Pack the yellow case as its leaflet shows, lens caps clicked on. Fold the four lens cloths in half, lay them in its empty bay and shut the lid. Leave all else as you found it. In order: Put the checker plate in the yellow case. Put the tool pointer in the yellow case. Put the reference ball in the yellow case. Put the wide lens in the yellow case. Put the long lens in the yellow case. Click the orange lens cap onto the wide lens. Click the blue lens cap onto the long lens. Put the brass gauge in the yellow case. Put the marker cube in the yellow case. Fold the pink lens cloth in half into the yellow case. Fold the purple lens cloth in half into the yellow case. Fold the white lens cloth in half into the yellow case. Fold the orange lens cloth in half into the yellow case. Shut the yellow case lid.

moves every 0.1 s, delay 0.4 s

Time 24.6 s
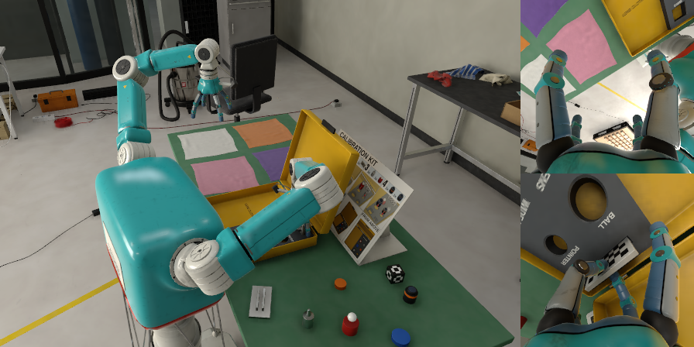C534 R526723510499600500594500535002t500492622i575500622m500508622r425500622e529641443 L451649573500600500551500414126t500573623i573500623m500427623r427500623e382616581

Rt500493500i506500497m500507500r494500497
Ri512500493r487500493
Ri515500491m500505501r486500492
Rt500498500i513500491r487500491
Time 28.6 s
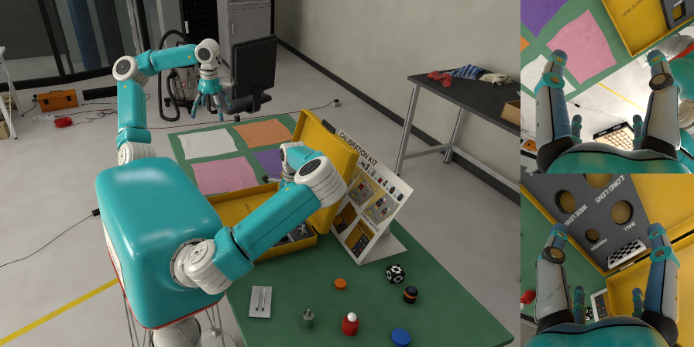C534 R518704501500600500586500550126t500427623i573500623m500572623r431500626e528629433 L451649573500600500551500414126t500573623i573500623m500427623r427500623e382616581

R506498470500494500500t500506500i489500500m500489500r511500500
R507498465500493500500t500506500i489500500m500489500r511500500
R508498463500493500500t500506500i488500500m500488500r512500500e506496465
R508498463500493500500t500507500i488500500m500488500r511500500e504497464
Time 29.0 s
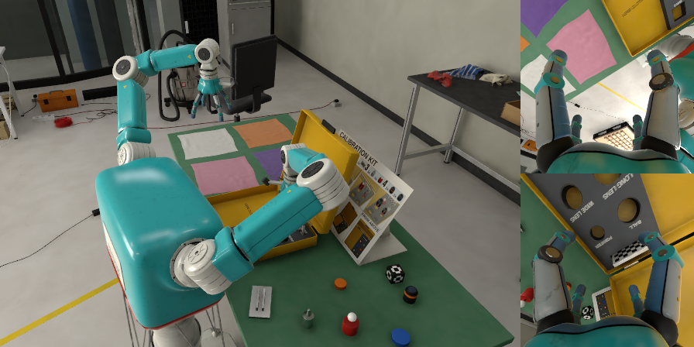C534 R519704497500600500585500553108t500439624i560500623m500560624r440500624e529629429 L451649573500600500551500414126t500573623i573500623m500427623r427500623e382616581

R506498463500493500500t500508500i488500500m500488500r512500500e503499464
R506500462499493500500t500509500i490500500m500489500r511500500e502501463
R506499462499493500500t500509500i495500500m500495500r505500500
R504499463500493500500t500511500i496500500m500496500r505500500
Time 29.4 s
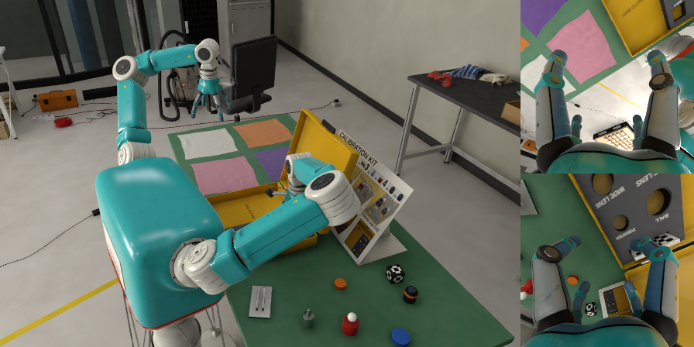C534 R522704483500600500579500561087t500447623i547500623m500547623r453500623e532627415 L451649573500600500551500414126t500573623i573500623m500427623r427500623e382616581

R504500463500493500500t500502500i496500499m500496499r505500499
R503501462499492500500t500505499i488500497m500488497r512500497
R502501462499492500500t500502500i499500500m500499500r501500500
R501501462500493500500t500507499i494500499m500494499r506500499
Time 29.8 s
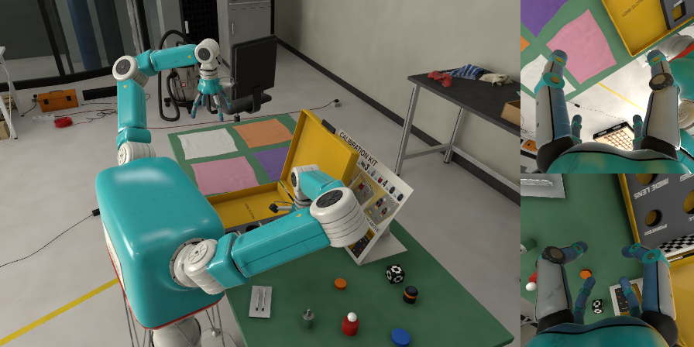C534 R525704467500600500572500569064t500458623i535500623m500535623r465500623e533628399 L451649573500600500551500414126t500573623i573500623m500427623r427500623e382616581

R501502462500493500500t500503500i505500501m500505501r495500501
R500502463500492500500
R500503463500492500500i505500501
R500504463499492500500
